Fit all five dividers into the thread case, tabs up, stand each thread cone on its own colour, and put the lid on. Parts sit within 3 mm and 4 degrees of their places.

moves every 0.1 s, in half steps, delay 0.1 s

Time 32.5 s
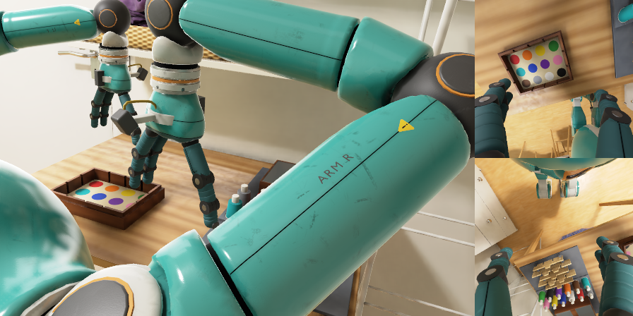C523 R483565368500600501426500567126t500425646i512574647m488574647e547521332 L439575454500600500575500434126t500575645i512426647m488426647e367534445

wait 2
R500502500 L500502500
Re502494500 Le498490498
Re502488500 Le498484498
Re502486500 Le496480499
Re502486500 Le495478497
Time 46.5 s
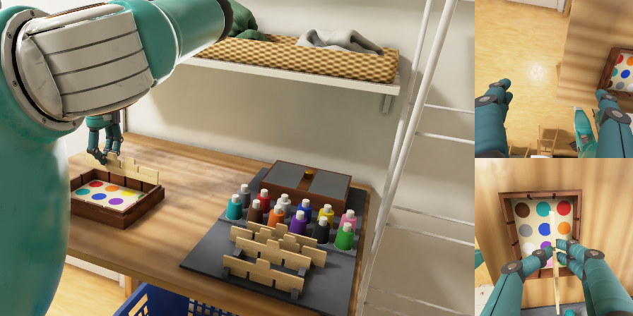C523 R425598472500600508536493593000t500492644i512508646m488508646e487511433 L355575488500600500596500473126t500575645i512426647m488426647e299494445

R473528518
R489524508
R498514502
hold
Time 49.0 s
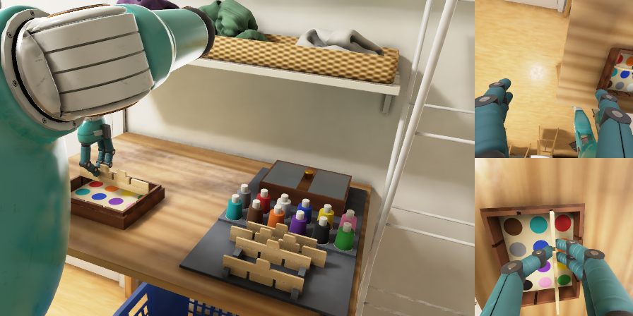C523 R420608475501599512536489592000t500492644i512508646m488508646e479519436 L355575489500600500596500473126t500575645i512426647m488426647e299494445

R501506504500500498500
R496508501499500496500
R496506499499500496500
hold
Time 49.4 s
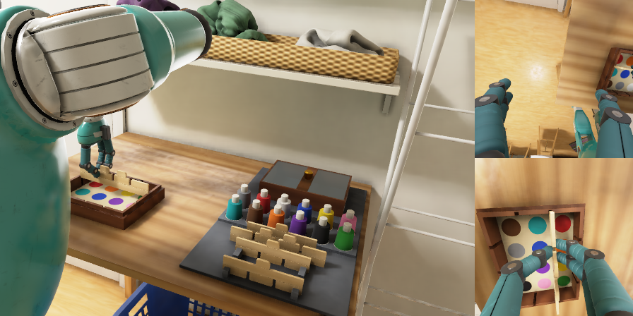C523 R420610476503599511536489593000t500492644i512508646m488508646e478520436 L355575488500600500596500473126t500575645i512426647m488426647e299494445

R500500500
hold
R500502500e496496501
R500510500498500498500e490500502
R500520500
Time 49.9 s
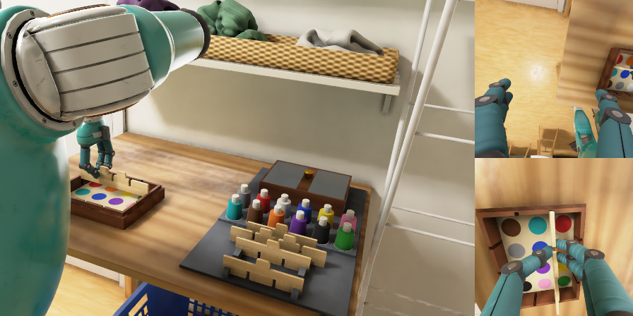C523 R420610475503599511536489593000t500492644i512508646m488508646e477520436 L355575488500600500596500473126t500575645i512426647m488426647e299494445

R500524500
R500522500
R500516500
R500510500
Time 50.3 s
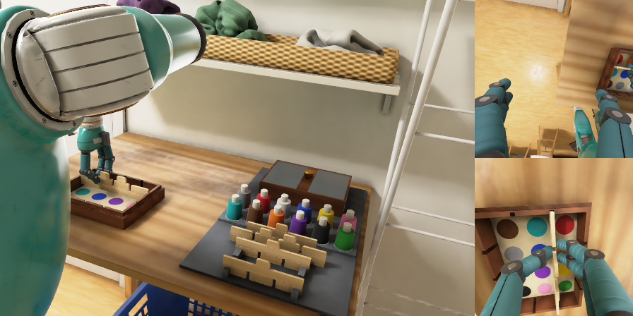C523 R420614475504599510536489593000t500492644i512508646m488508646e475523437 L355575488500600500596500473126t500575645i512426647m488426647e299494445

R500504500
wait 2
Rt500511495i500490496m500490496
Rt500499500i500499500m500499500
Rt500499500i500501500m500501500
Rt500498500i500503500m500503500
Rt500497500i500504500m500504500
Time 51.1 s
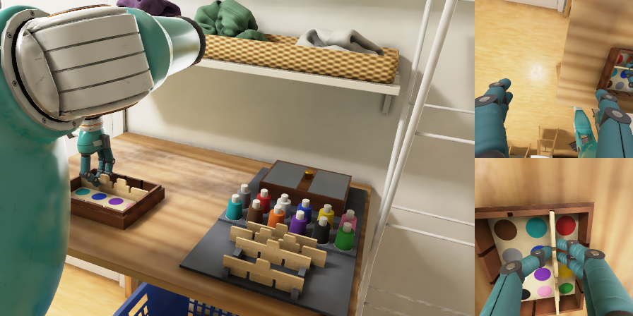C523 R420616476504599510536489593002t500490645i512509647m488509647e475523437 L355575488500600500596500473126t500575645i512426647m488426647e299494445

Rt500497500
Ri500503500m500503500
Rt500498500
Rt500498500i500502500m500502500
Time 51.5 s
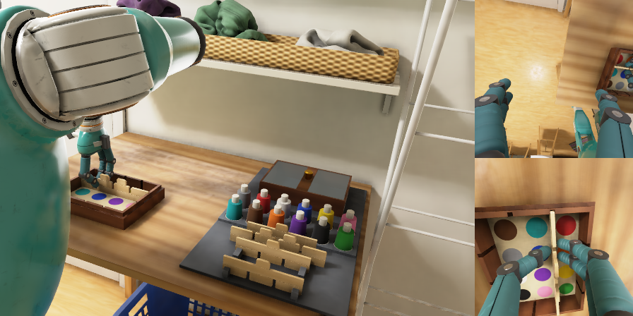C523 R420616475504599510536489593010t500486645i512513647m488513646e475524437 L355575488500600500596500473126t500575645i512426647m488426647e299494445

Rt500498500
R500488500
R500468500
R510448496
R526436486
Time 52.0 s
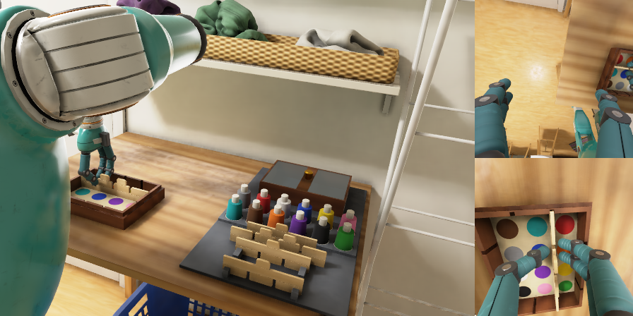C523 R420613475504599510536489593013t500485645i512515647m488515647e476522437 L355575489500600500596500473126t500575645i512426647m488426647e299494445

R553442474e556446483
R577458462e577450474
R594474453498500500500e589462464
R601492448e593478457
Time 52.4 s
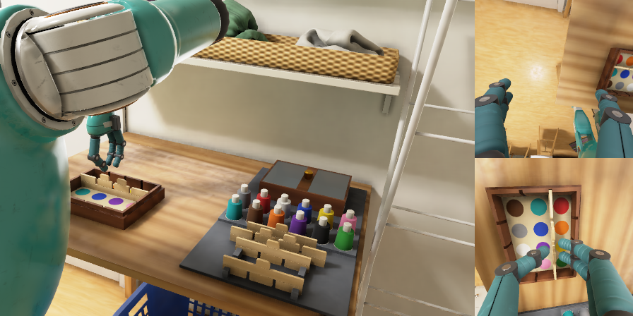C523 R430601470504599511536488593013t500485645i512515647m488515647e488511433 L355575489500600500596500473126t500575645i512426647m488426647e299494445

R601496450e592480451
R601502448496500501500e587486446
R601500448
R599498450
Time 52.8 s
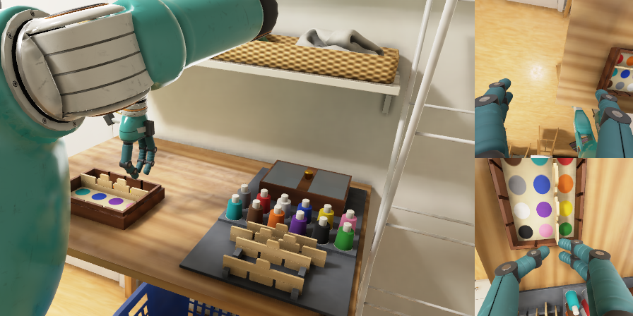C523 R452600459503599510536490593013t500485645i512515647m488515647e508507422 L355576488500600499596500473126t500575645i512426647m488426647e299494445

R601502448
R601500448498500500500
R601500448e563486413
R599500450e553486413
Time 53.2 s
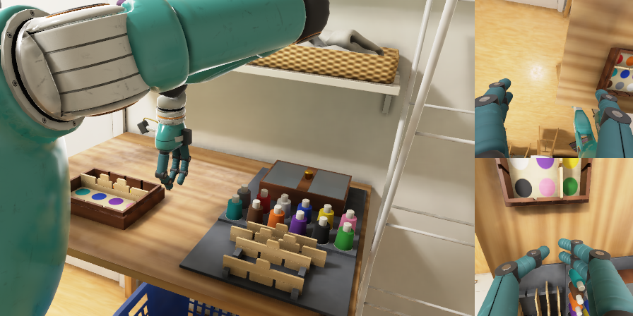C523 R474600448503600509536490593013t500485645i512515647m488515647e525505406 L355575488500600500596500473126t500575645i512426647m488426647e299494445

R599498450e550492405
R599500450498500500500e543492402
R599502450
R598502452
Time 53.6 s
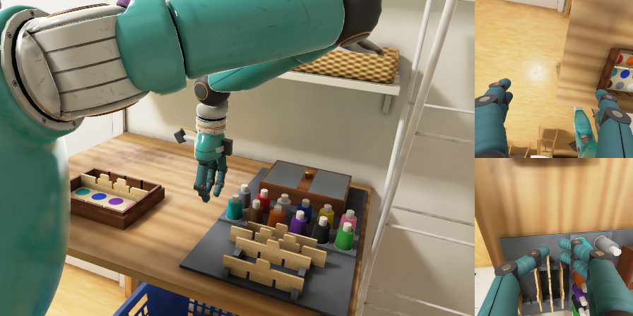C523 R498600436502600508536491593013t500485645i512515647m488515647e538502380 L355575488500600500596500473126t500575645i512426647m488426647e299493445

R590508454
R577512462
R558518473
R538526482
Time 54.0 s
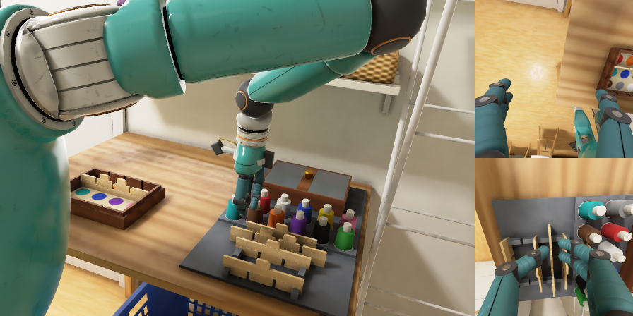C523 R515601427502600508536492593013t500485645i512515647m488515647e541502366 L355575488500600500596500473126t500575645i512426647m488426647e299493445

R521524491
hold
R500502500
hold
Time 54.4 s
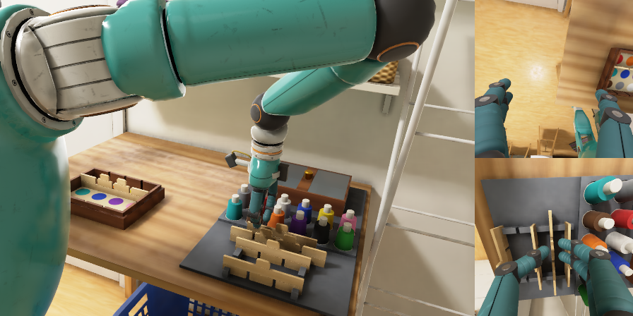C523 R521605425503600508536492593013t500485645i512515647m488515647e542504364 L355575489500600500596500473126t500575645i512426647m488426647e299493445

hold
hold
R498512500
R498524498
R498536498
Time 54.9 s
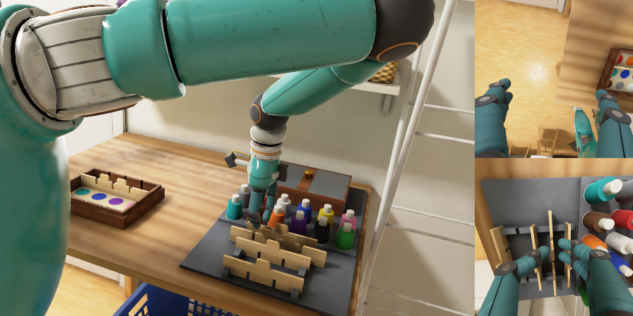C523 R520606425503600508536492593013t500485645i512515647m488515647e542504365 L355575488500600500596500473126t500575645i512426647m488426647e299493445

R500538500500498500500
R500532500
R500522500e499504516
R500512500
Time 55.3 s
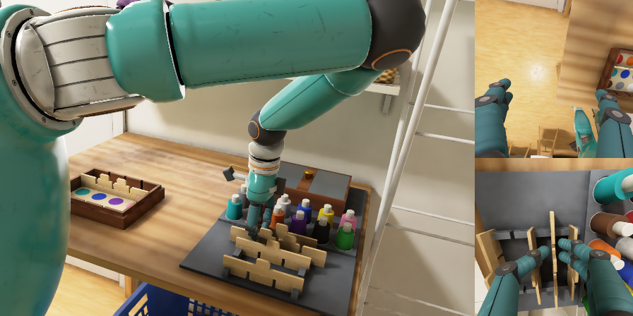C523 R520614425503600508535492593013t500485645i512515647m488515647e542507369 L355575489500600500596500473126t500575645i512426647m488426647e299494445

hold
hold
hold
Rt500503500i500496500m500496500
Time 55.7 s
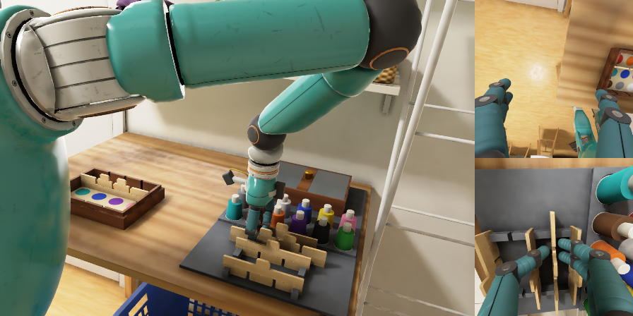C523 R520615425503600508535492593013t500485645i512515647m488515646e542507370 L355575488500600500596500473126t500575645i512426647m488426647e299494445

Ri500495500
Rt500504501i500495500m500495500
Rt500504501i500495500m500495500
Rt500504500i500495500m500495500
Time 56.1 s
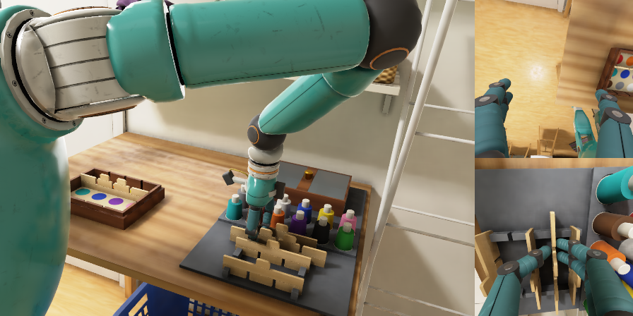C523 R520615425503600508535492593006t500487645i512511647m488511647e542507370 L355575488500600500596500473126t500575645i512426647m488426647e299494445

Ri500495500m500495500
Rt500506497i500496498m500497498
Rt500515493i500489495m500490495
Rt500523487i500483491m500484491
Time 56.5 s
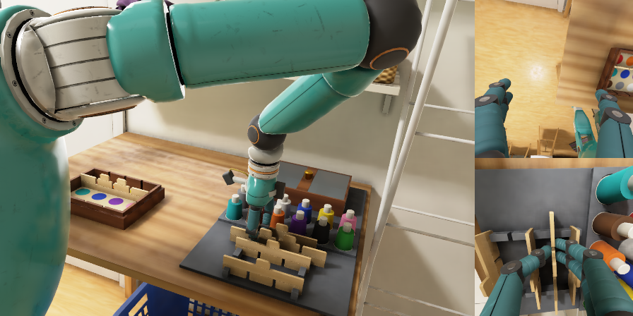C523 R520615425503600508535492593002t500489646i512508647m488508647e542507370 L355575488500600500596500473126t500575645i512426647m488426647e299494445

Rt500524486i500481490m500482491
R500496500m500481491
R500480500i500481490
R498460502t500523487
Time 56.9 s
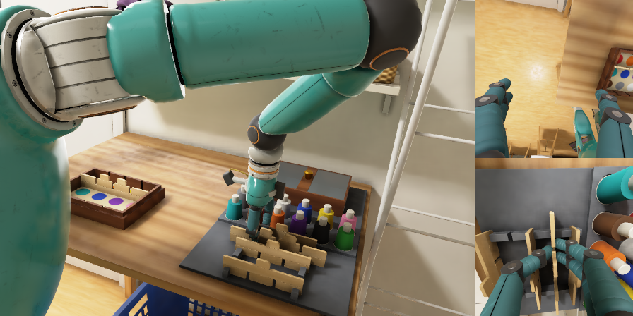C523 R520615425503600508535492593000t500491645i512507646m488507646e542507370 L355575488500600500596500473126t500575645i512426647m488426647e299494445

R496442503
R488432504
R462436514
R431452527
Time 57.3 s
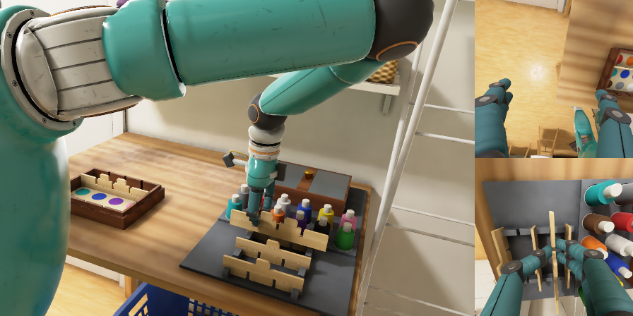C523 R519603425503600508535491593000t500491645i512507646m488507646e542503364 L355575488500600500596500473126t500575645i512426647m488426647e299494445

R410474534498500500500e488488567
R403490537e479492588
R399498538e473496597
R399502538500500502500e468504596
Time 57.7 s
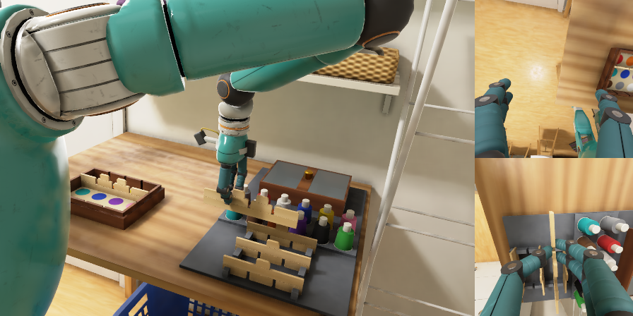C523 R501597432503600507535492593000t500491645i512507646m488507646e539501376 L355575489500600500596500473126t500575645i512426647m488426647e299493445

R397502538e461506597
R399500538e456504592
R399498538e447502589
R400500536500500502500e439506587
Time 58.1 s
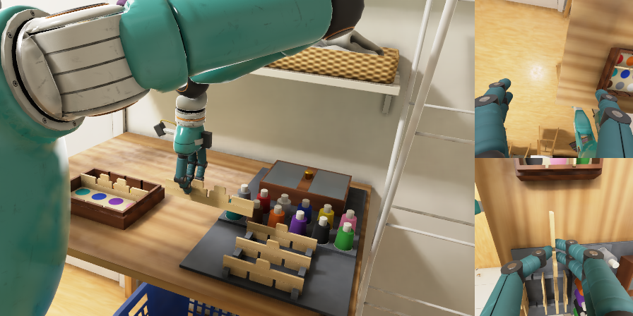C523 R479597440502600508535492593000t500491645i512507646m488507646e530501397 L355575489500600500596500473126t500575645i512426647m488426647e299494445

R401500538e434508581
R399500538e429510576
R399500538e424510571
R399500540502500502500e421512565
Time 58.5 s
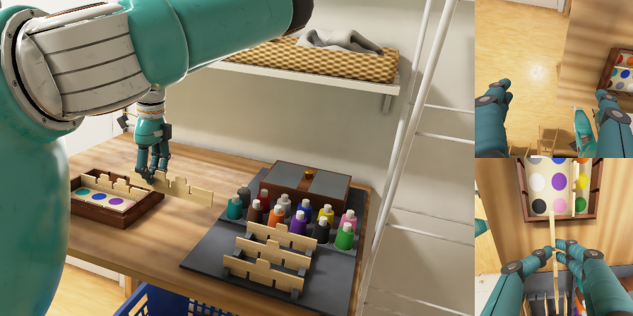C523 R458597448501600508535492593000t500491645i512507646m488507646e516503415 L355575488500600500596500473126t500575645i512426647m488426647e299494445

R399502538e416514560
R399498538e417514551
R403500537500500502500e417514541
R410504534e420518535
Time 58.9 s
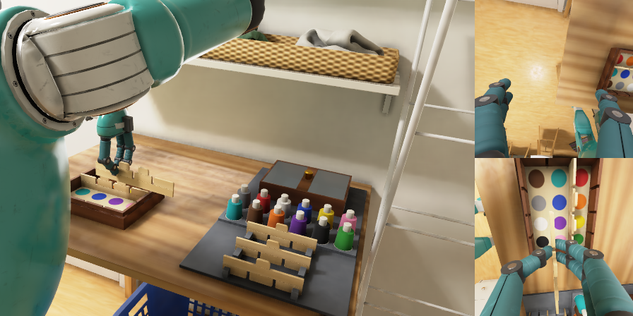C523 R435597456501600508536492593000t500491645i512507646m488507646e498506428 L355575489500600500596500473126t500575645i512426647m488426647e299494445

R422510530e429520527
R437520524e441524521
R462526514
R481528507
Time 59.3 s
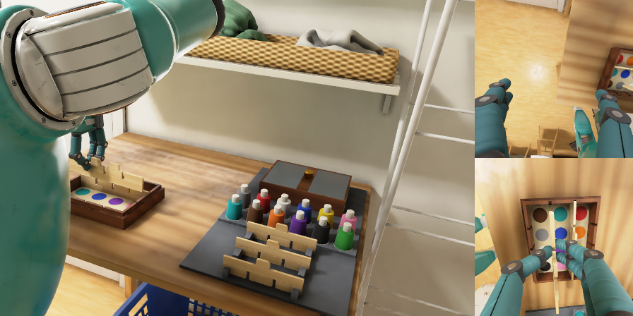C523 R418599463500600508536493593000t500491645i512507646m488507646e482510434 L355575488500600500596500473126t500575645i512426647m488426647e299494445

R494518503
R498506502502500502500
R500500500
hold
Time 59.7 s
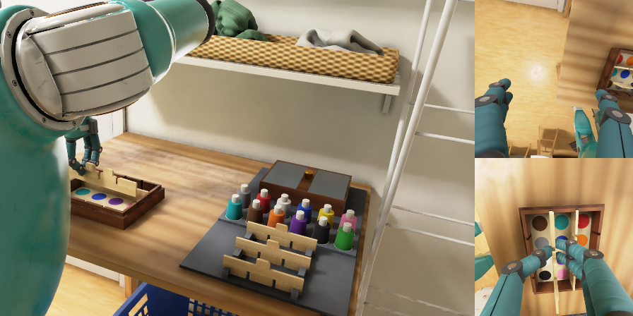C523 R416603464500600508536492593000t500491645i512507646m488507646e479513435 L355575488500600500596500473126t500575645i512426647m488426647e299494445

hold
Rm500481490
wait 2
R498506500501502496500
R498514500
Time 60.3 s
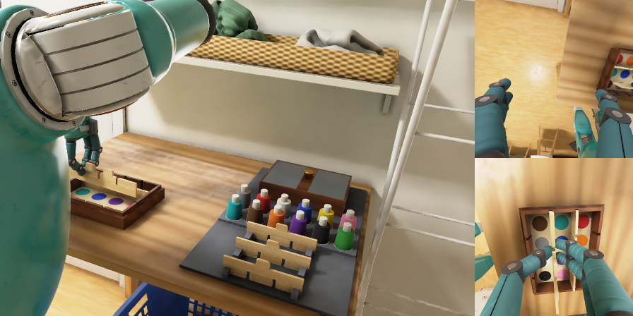C523 R416603464500600509536492593000t500491645i512507646m488507646e480513435 L355575488500600500596500473126t500575645i512426647m488426647e299494445

R496516501
R498512500500500498500
R500510500
R500510500
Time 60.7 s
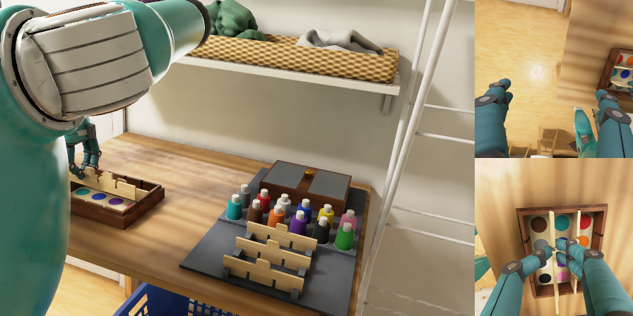C523 R415606464502600509536491593000t500491645i512507646m488507646e477515436 L355575488500600500596500473126t500575645i512426647m488426647e299494445

R499506496
R499502496
R502500502
R503502508
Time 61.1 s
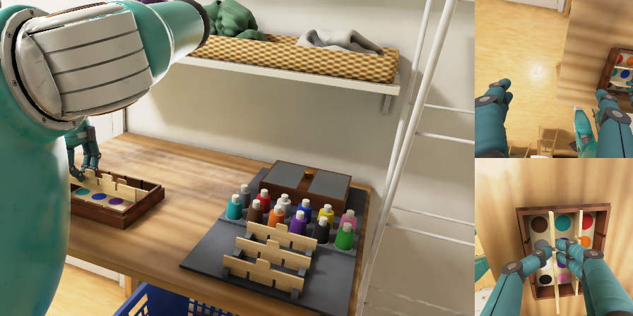C523 R415607463502600509536491593000t500491645i512507646m488507646e477516436 L355575488500600500596500473126t500575645i512426647m488426647e299494445

R505506503
R502508498500500502500
R501506496
R500504498
